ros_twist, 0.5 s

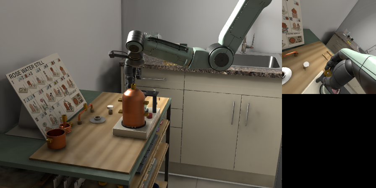R 627 24 1017, 2 0 -100, 26 -97 0, 25, tips 21 32 149, 31 75 151, 8 76 149, -13 52 68. Base. Camera 222 1445 1504, 23 -91 -33, -97 -24 1

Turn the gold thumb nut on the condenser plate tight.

twist: {linear: {x: -0.002, y: -0.002, z: -0.001}, angular: {x: -0.02, y: -0.01, z: -0.15}}
gripper: {position: 0.036}
thumb: {thumb_x: -0.005, thumb_y: -0.001, thumb_z: 0.000}
index: {index_x: 0.001, index_y: 0.007, index_z: -0.001}
middle: {middle_x: 0.000, middle_y: 0.007, middle_z: 0.000}
ring: {ring_x: 0.000, ring_y: -0.004, ring_z: 0.019}
cmd_vel: {linear: {x: 0.000, y: 0.000}, angular: {z: 0.000}}
